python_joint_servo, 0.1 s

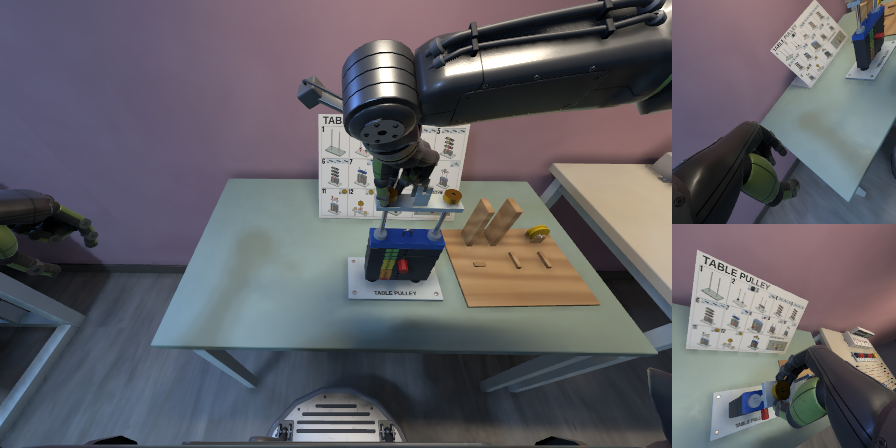R joints 124 23 -103 115 88 -100 124, 424 -88 298, 1 0 -100, 79 -61 0, 23, tips 11 28 124, 23 65 125, 6 65 125, -10 40 60, -21 40 54. L joints 59 117 -49 126 117 -55 -14, 311 397 276, 0 -1 -100, -90 43 -1, 23, tips 15 -20 125, 15 -74 125, 6 -43 74, -10 -40 66, -21 -39 60. Torso joints 339. Base. Head 0 49. Camera 99 2 585, 66 0 -75, 0 -100 0
right.servo_j([2.164, 0.402, -1.798, 2.009, 1.538, -1.739, 2.163])
right.gripper.move(0.023)
right.move_thumb(0.011, 0.028, 0.124)
right.move_index(0.023, 0.065, 0.125)
right.move_middle(0.006, 0.065, 0.125)
right.move_ring(-0.010, 0.040, 0.060)
right.move_little(-0.021, 0.040, 0.054)
left.servo_j([1.026, 2.047, -0.862, 2.199, 2.044, -0.963, -0.241])
left.gripper.move(0.023)
left.move_thumb(0.015, -0.020, 0.125)
left.move_index(0.015, -0.074, 0.125)
left.move_middle(0.006, -0.043, 0.074)
left.move_ring(-0.010, -0.040, 0.066)
left.move_little(-0.021, -0.039, 0.060)
torso.move(0.339)
base.move(0.000, 0.000, 0.000)
head.move(0.001, 0.848)

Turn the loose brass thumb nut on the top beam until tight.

right.servo_j([2.156, 0.484, -1.779, 2.078, 1.464, -1.638, 1.952])
right.gripper.move(0.028)
right.move_thumb(0.013, 0.025, 0.124)
right.move_index(0.023, 0.068, 0.125)
right.move_middle(0.006, 0.068, 0.125)
left.servo_j([1.025, 2.046, -0.856, 2.201, 2.044, -0.965, -0.236])
left.move_ring(-0.010, -0.040, 0.065)
